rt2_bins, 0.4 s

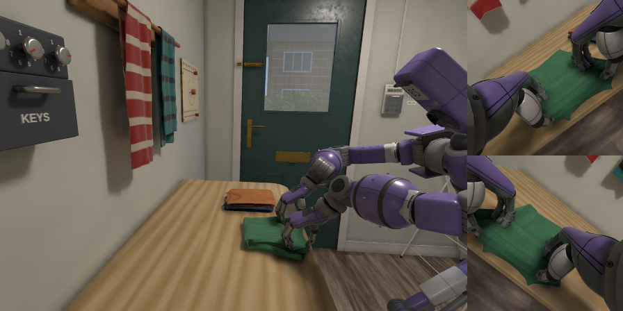R 592 -71 26, 1 6 -100, 99 12 2, 34, tips 15 22 125, 21 72 126, 4 71 125, -12 72 122. L 587 66 26, 0 -10 -99, -99 15 -2, 35, tips 15 -22 124, 21 -72 125, 4 -73 125, -13 -72 121. Base. Camera 757 766 449, 6 -98 -21, -100 -6 2

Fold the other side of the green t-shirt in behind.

0 129 128 130 129 123 128 161 128 128 128 128 128 128 128 128 128 128 128 128 129 128 130 126 125 128 161 128 128 128 128 128 128 128 128 128 128 128 128 128 128 128
